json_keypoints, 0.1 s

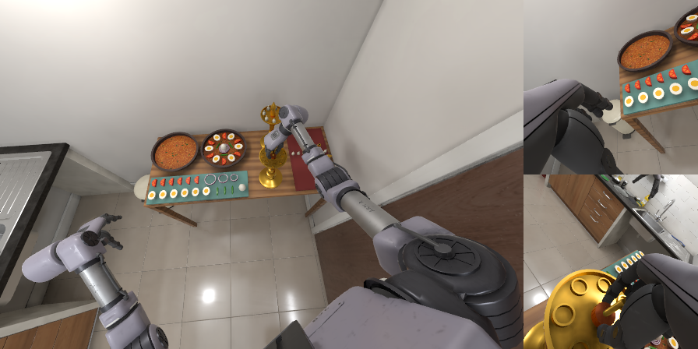R 552 -338 1091, -1 1 -100, 14 99 1, 11, tips 13 29 124, 22 67 125, 5 44 68, -11 40 60, -27 37 55. L 583 361 1143, -7 -3 -100, -99 11 7, 96, tips 15 12 123, 26 -105 124, 5 -106 125, -16 -106 122, -40 -102 103. Base. Camera 210 -35 1824, 35 -24 -90, -57 -82 0
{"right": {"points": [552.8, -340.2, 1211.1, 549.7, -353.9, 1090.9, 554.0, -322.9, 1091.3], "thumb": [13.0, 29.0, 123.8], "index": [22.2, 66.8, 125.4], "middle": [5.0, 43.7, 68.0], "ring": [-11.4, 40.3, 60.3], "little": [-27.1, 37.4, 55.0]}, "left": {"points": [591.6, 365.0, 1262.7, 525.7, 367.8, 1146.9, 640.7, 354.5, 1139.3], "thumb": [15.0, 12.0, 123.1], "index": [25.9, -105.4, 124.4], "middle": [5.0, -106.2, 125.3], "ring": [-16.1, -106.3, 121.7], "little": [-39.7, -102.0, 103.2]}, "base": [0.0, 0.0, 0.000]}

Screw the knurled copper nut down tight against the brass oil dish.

{"right": {"points": [551.0, -341.5, 1211.0, 547.8, -348.2, 1090.8, 555.5, -329.7, 1091.3], "thumb": [18.5, 54.0, 114.3], "index": [20.2, 41.2, 114.8], "middle": [5.0, 43.7, 65.8], "ring": [-11.4, 40.5, 58.3], "little": [-27.1, 37.4, 53.7]}, "left": {"points": [591.8, 364.7, 1262.8, 526.0, 367.6, 1146.9, 641.0, 354.3, 1139.3], "thumb": [15.0, 11.9, 123.1]}, "base": [0.2, -0.1, 0.000]}
